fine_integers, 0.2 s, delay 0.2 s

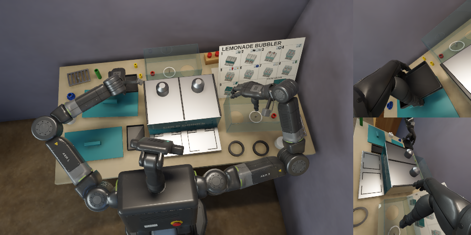R 410 -406 274, 0 0 -100, 64 77 0, 96, tips 15 -12 123, 21 106 124, 4 106 125, -13 107 122, -28 104 102. L 619 121 173, 5 3 -100, -100 -1 -5, 60, tips 15 4 125, 15 -97 126, 6 -45 63, -10 -43 56, -22 -42 51. Base. Camera -41 -53 1343, 36 -5 -93, -12 -99 1
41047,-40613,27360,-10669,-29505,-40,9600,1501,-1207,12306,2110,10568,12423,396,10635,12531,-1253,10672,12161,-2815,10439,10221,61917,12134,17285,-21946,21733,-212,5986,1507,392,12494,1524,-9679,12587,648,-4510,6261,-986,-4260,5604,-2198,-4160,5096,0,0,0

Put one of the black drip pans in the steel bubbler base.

41048,-40601,27399,-10672,-29511,-36,9600,1492,-1200,12307,2112,10562,12425,393,10631,12533,-1256,10666,12164,-2816,10434,10224,53775,9730,22270,-21802,21602,-200,4447,1533,-957,12658,1500,-8347,12745,650,-4513,6255,-998,-4242,5614,-2164,-4162,5096,0,-3,-3
